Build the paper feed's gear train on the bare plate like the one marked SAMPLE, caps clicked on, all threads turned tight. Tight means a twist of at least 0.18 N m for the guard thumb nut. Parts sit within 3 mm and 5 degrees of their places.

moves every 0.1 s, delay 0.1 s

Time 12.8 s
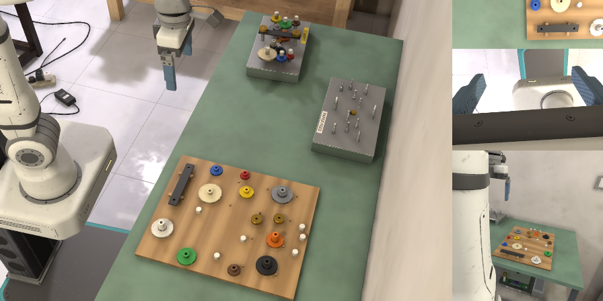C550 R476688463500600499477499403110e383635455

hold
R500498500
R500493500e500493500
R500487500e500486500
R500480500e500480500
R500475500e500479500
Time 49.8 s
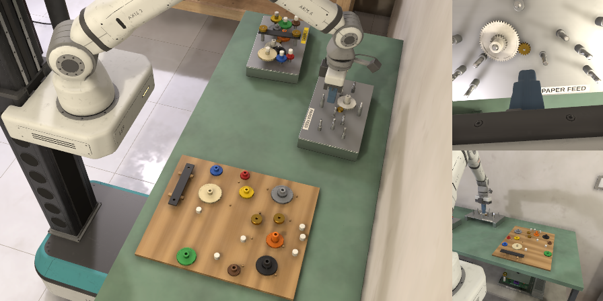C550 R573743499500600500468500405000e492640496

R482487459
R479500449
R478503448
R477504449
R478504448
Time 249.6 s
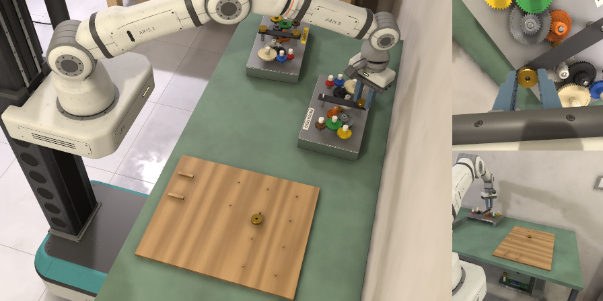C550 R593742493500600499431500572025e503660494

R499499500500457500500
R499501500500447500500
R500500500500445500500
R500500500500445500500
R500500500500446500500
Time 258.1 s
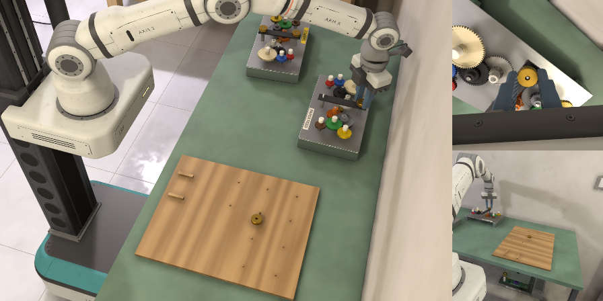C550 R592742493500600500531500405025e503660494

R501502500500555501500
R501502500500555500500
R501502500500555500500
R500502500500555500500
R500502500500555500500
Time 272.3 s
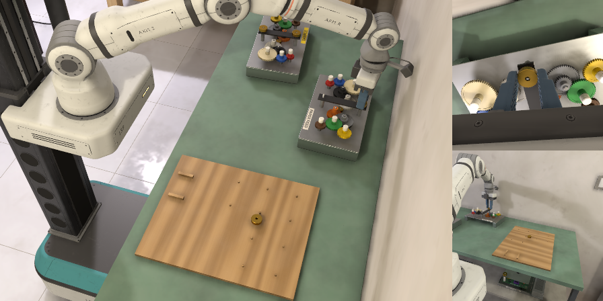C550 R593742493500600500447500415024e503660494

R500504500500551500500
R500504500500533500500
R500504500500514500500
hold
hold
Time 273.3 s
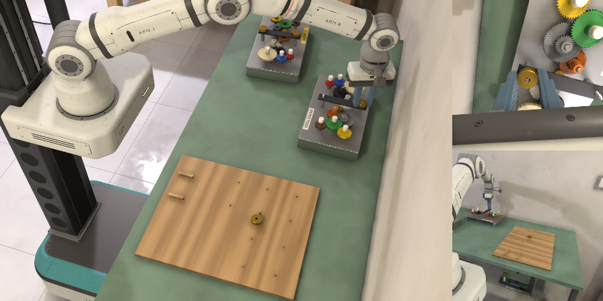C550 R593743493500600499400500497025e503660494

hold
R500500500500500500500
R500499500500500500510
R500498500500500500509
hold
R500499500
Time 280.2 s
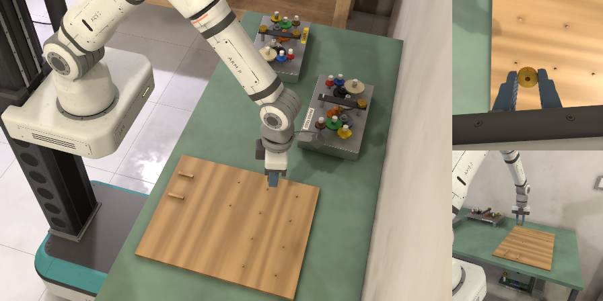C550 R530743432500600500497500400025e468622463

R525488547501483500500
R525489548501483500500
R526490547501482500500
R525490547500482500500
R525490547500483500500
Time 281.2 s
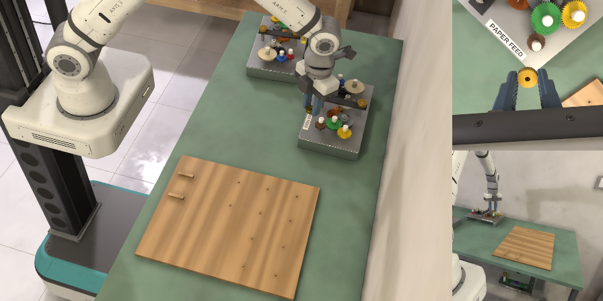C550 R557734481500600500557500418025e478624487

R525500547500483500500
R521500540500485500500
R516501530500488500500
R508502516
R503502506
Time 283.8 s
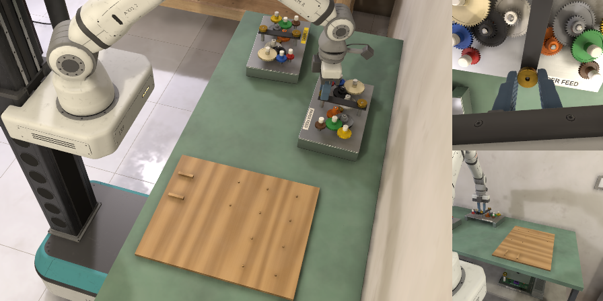C550 R568742502500600500484500401025e488635498

R500502500500554500500
R500502500500554500500
R500502500500554501500
R500502500500554501500
R500501500500554500500
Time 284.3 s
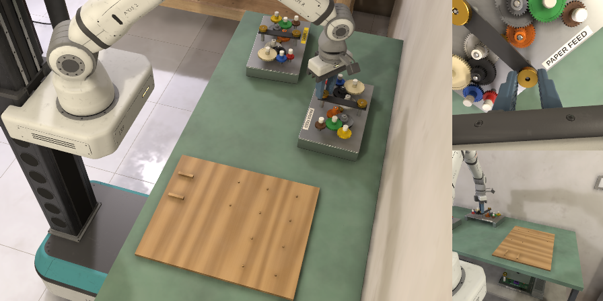C550 R568742502500600500411500455025e488635498

R500501500500553500500
R500501500500553500500
R500501500500554500500
R500500500500554500500
R500500500500554500500
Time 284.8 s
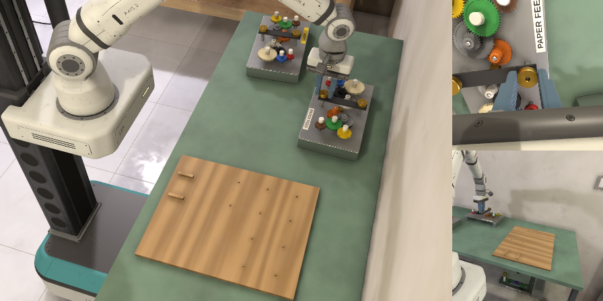C550 R568742502500600500411500545025e489635498

R500500500500553500500
R500500500500549500500
R500500500500532500500
R500500500500513500500
hold
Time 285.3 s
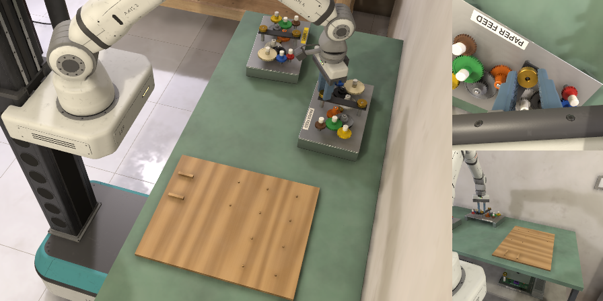C550 R568742502500600500474500597025e488635498

hold
R500500500500497500510
R500500500500491500505
R500500500500472500500
R500499500500453500500
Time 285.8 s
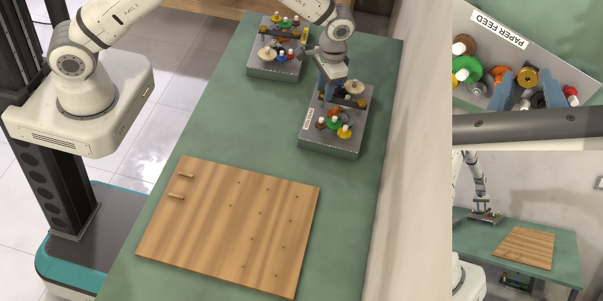C550 R568742502500600500467500594035e489635498

R499499500500444500500
R499499500500442500500
R500500500500441500500
R500500500500441500500
R500500500500442500500
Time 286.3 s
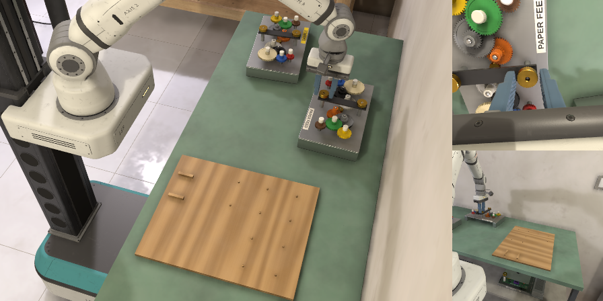C550 R568742502500600499406500533030e488635498

R500500500500442500500
R500500500500441500500
R500500500500441500500
R500499500501442500500
R500499500501442500500
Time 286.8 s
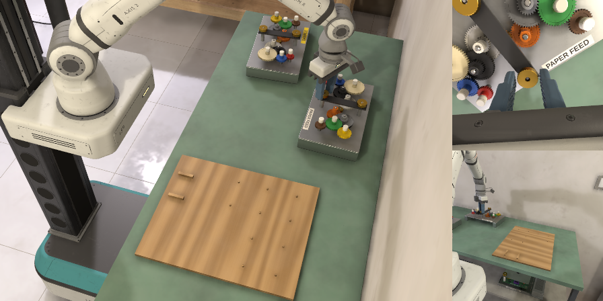C550 R568742502500600500431500428030e488635498

R500500500500441500500
R499500500500441499500
R499500500500441499500
R500499500500442500500
R500500500499442500500
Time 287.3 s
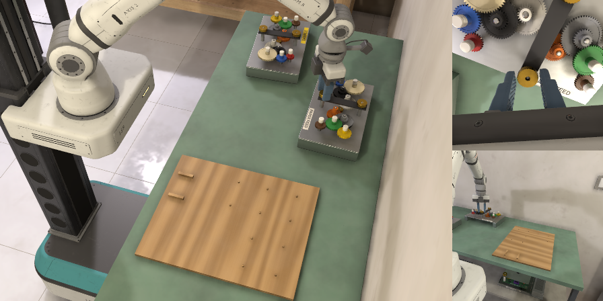C550 R568742502501600501528500404030e488635498

R500500500500441500500
R499500500500441500500
R500499500500441499500
R500500500500442499500
R500499500500442500500
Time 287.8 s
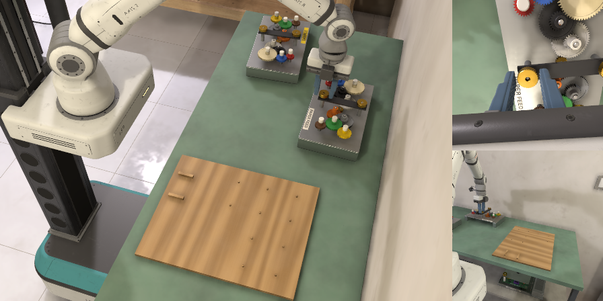C550 R568742502500600500597500476030e488635498

R500500500500441500500
R500500500500441500500
R499500500500442500500
R499500500500442499500
R500500500500441499500
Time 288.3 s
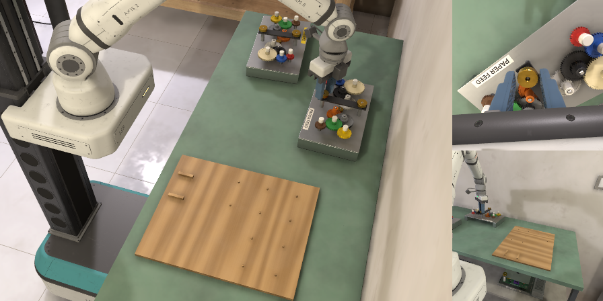C550 R568742502499600500570500571030e489636498

R500499500500445500489
R500499500500468500500
R500500500500495500500
R500500500500525500500
R500500500500546500500
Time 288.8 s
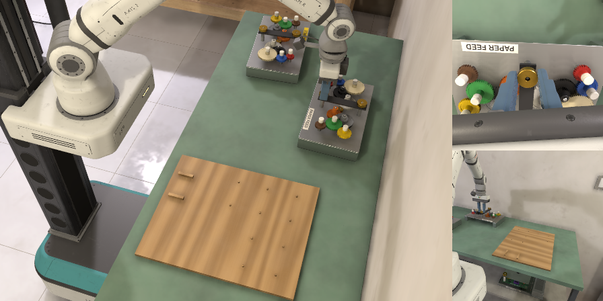C550 R568742502500600500523500597025e489635498

R500500500500557500493
R500501500500559500504
R500501500500559500500
R500501500500559500500
R500502500500559500500
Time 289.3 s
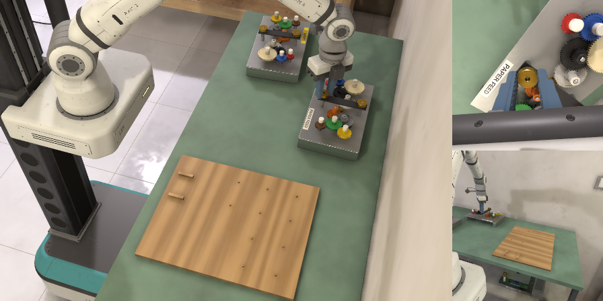C550 R568742502500600500595500533025e489635498

R500502500500558500500
R500502500500558500500
R500502500501559500500
R500502500501559500500
R500502500500559501500
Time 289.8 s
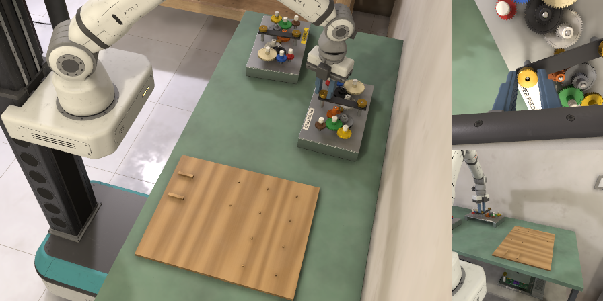C550 R568742502501600500576500435025e488635498

R500502500500558501500
R500502500500558501500
R500502500500559500500
R500502500500559500500
R500502500500559500500
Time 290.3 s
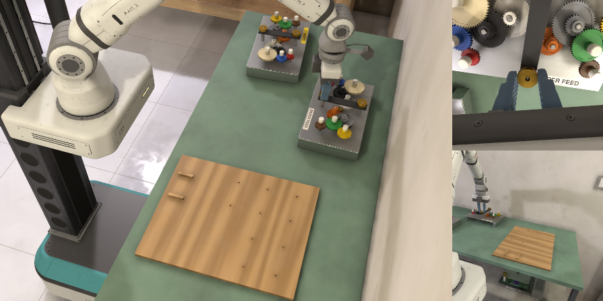C550 R568742502500600500482500402025e489635498

R500502500500558500500
R500502500500558500500
R500502500501559500500
R500502500501559500500
R500502500500559500500
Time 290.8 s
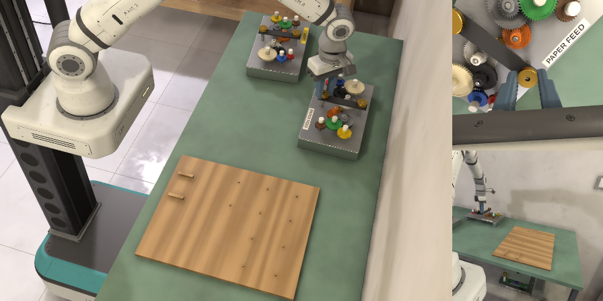C550 R568742502500600500406500466025e488635498

R500501500500559501500
R500501500500558501500
R500501500500558500500
R500500500500559500500
R500500500500559500500
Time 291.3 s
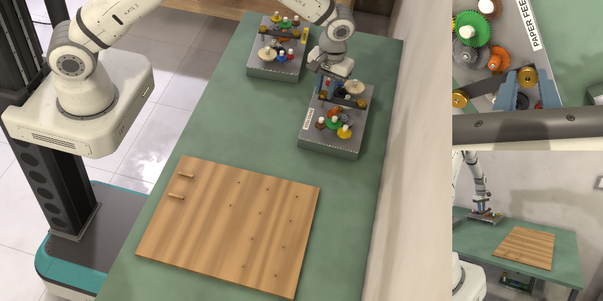C550 R568742502500600500423500564025e489635498

R500500500500555500500
R500500500500535500500
R500500500500514500500
hold
hold
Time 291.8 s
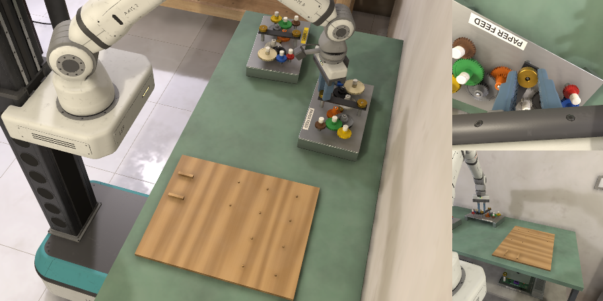C550 R568742502500600500476500597025e488635498

R500500500500497500510
R500500500500491500506
R500500500500472500500
R500500500500453500500
R500499500500443500500
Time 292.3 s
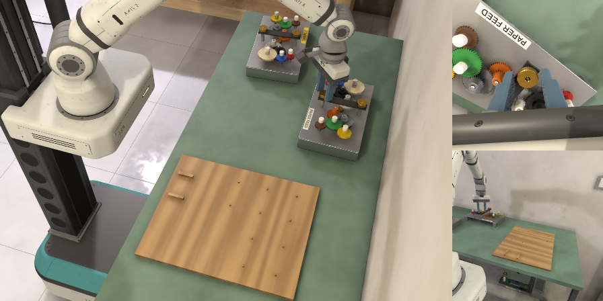C550 R568742502500600500451500587031e489635498

R500499500500442500500
R499500500500442500500
R499500500500442500500
R500500500500441500500
R500499500500441499500
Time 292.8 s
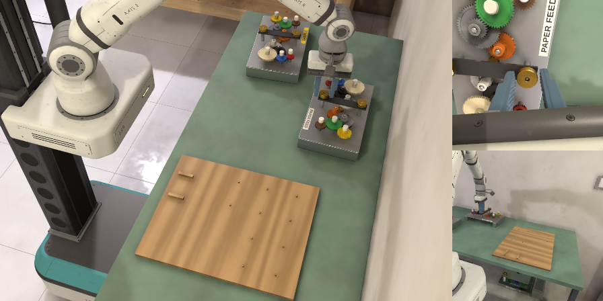C550 R568742502500600500400500503031e489635498

R500500500500441500500
R500499500500442500500
R500500500500442500500
R500500500500441500500
R500500500500441500500
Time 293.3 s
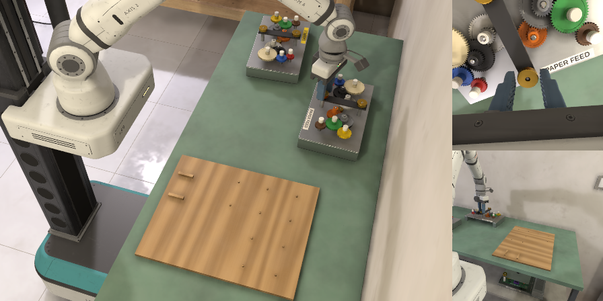C550 R568742502500600500447500415031e488635498

R500500500500442500500
R500500500500442500500
R499499500500441500500
R499499500500441500500
R500500500500441500500
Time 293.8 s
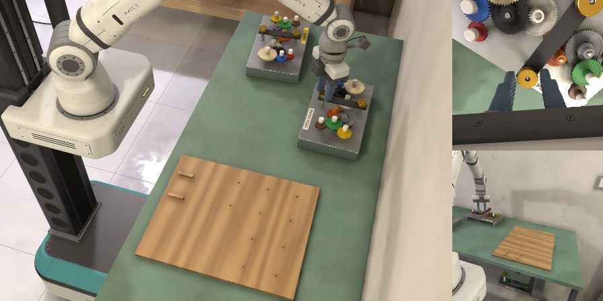C550 R568742502500600500547500412031e489635498

R500500500500442500500
R500500500500442500500
R500499500501441499500
R500500500501441499500
R499500500500442500500
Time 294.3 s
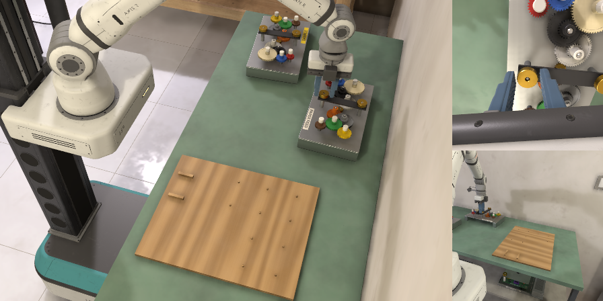C550 R568742502500600501600500497031e489635498

R499500500499442500500
R500499500500441499500
R500499500500441499500
R500500500500441500500
R500500500500446500489
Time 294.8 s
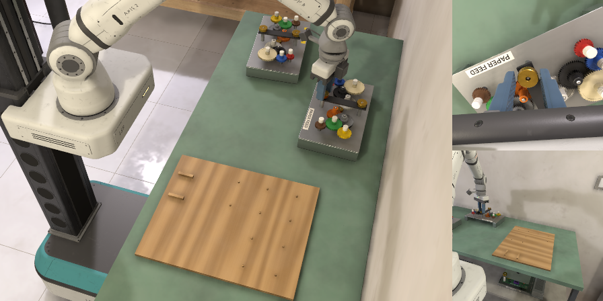C550 R568742502500600500553500585031e488635498

R500500500500468500500
R499499500500495500500
R499500500500525500500
R499500500500547500500
R499500500500557500494
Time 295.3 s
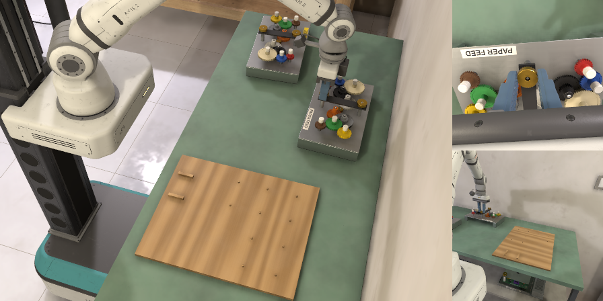C550 R568742502500600500539500592025e489635498

R499501500500559500500
R500501500500559500500
R500501500500558501500
R500502500500558501500
R500502500500559500500
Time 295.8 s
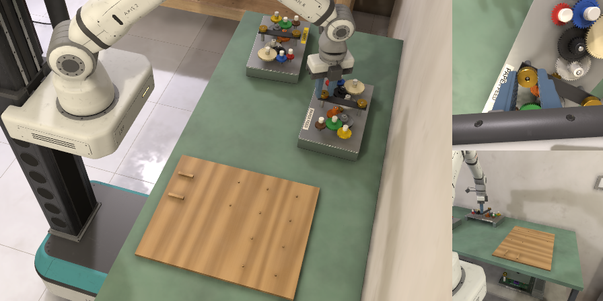C550 R568742502500600500599500513025e489635498

R500502500500559500500
R500502500500559500500
R500502500500559500500
R500502500500558500500
R500502500500558500500
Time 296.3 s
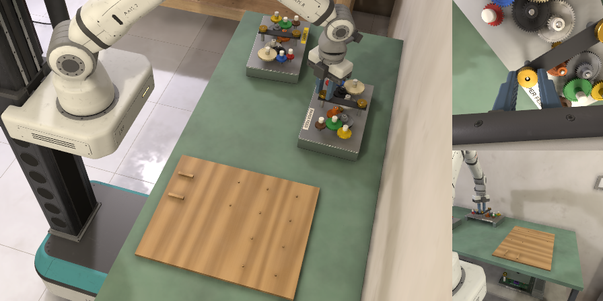C550 R568742502500600500568500427025e488635498

R500502500501559500500
R500502500501559500500
R500502500501559501500
R500502500500558501500
R500502500500558501500
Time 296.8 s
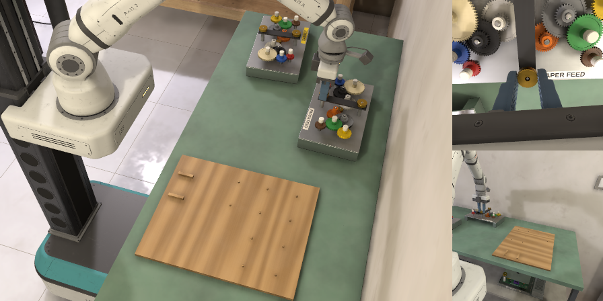C550 R568742502500600500462500408025e488635498

R500502500500559500500
R500502500500559500500
R500501500500559500500
R500501500500559500500
R500501500500559500500
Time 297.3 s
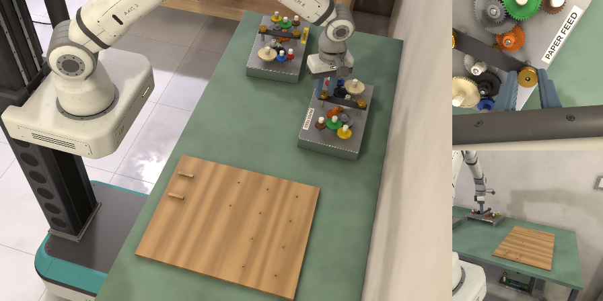C550 R568743502500600500401500487025e489635498

R500501500500558501500
R500500500500558501500
R500500500500559500500
R500500500500559500500
R499500500500555500500
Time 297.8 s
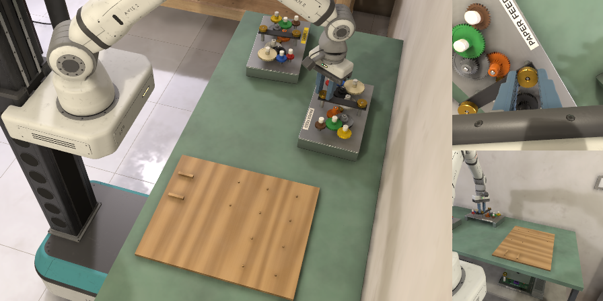C550 R568743502500600500439500579025e489636498

R499500500500535500500
R499500500500514500500
hold
hold
R499499500500497500510
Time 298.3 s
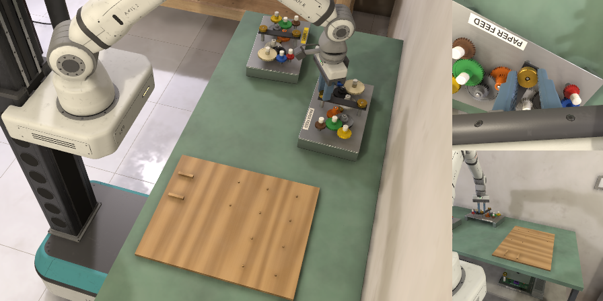C550 R568743502500600500476500597025e489635498

R499499500500490500506
R499499500500472500500
R500500500500453500500
R501500500500443500500
R500500500500441500500
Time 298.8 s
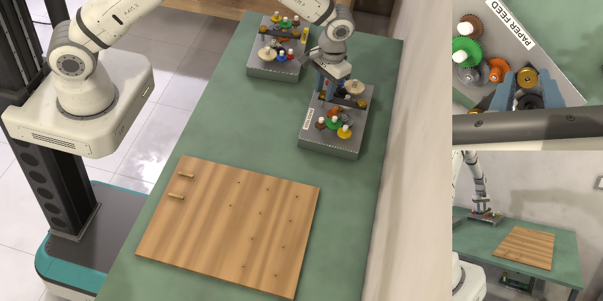C550 R568743502500600500435500576031e488635498

R500499500500442500500
R500500500500442500500
R500500500500441500500
R500500500500441500500
R500499500500441500500
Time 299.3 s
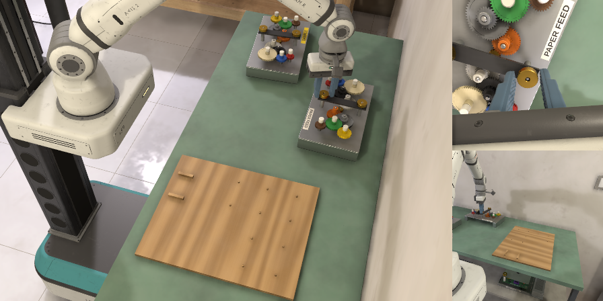C550 R568743502500600499400500492031e489636498

R500500500500442500500
R500500500501442500500
R500500500501441500500
R500499500500441499500
R499500500500441499500
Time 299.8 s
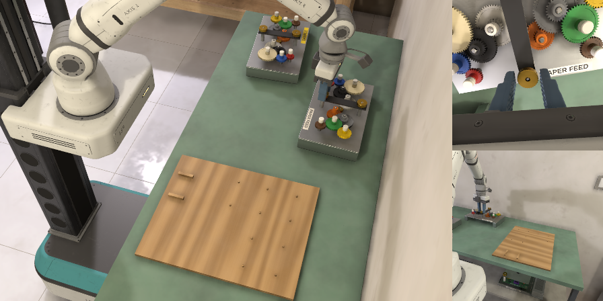C550 R568743502500600500467500406031e489636498

R499499500500442500500
R500500500500442500500
R500500500500441500500
R500500500500441499500
R500499500500442499500
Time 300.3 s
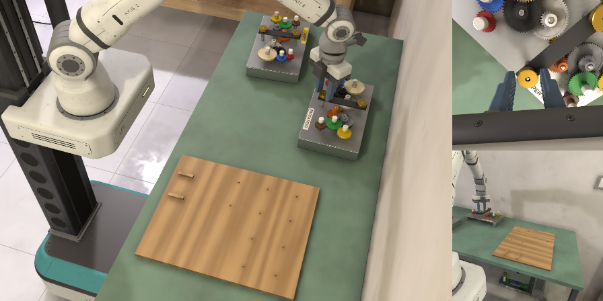C550 R568743502500600501565501424031e489635498

R500499500500442499500
R500500500500441500500
R500500500500441500500
R500500500500441499500
R499500500500442499500
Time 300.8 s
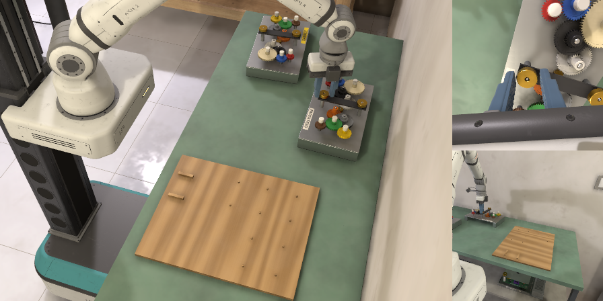C550 R568743502500600501598500517031e489636498

R499500500500442499500
R500500500500441500500
R500499500500441500500
R500499500500446499489
R499500500500468499500
